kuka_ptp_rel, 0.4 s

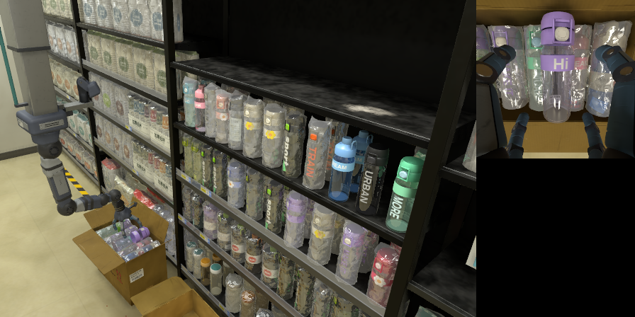R joints 0 -2 92 2 -76 134, 344 -5 427, 23 -1 -97, -70 -69 -16, 140, tips 0 -78 147, 78 0 147, 0 78 147, -78 0 147. Torso joints 121. Base. Camera -550 -1759 1768, 66 62 -42, 70 -72 2

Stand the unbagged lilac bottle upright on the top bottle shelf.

PTP_REL {A1 0.92, A2 6.54, A3 -13.46, A4 -1.30, A5 -1.16, A6 0.53}
GRIP(137.0)
SET_thumb({thumb_x 0.0, thumb_y 1.2, thumb_z 0.1})
SET_index({index_x -1.4, index_y 0.0, index_z 0.1})
SET_middle({middle_x 0.0, middle_y -1.4, middle_z 0.1})
SET_ring({ring_x 1.4, ring_y 0.0, ring_z 0.1})
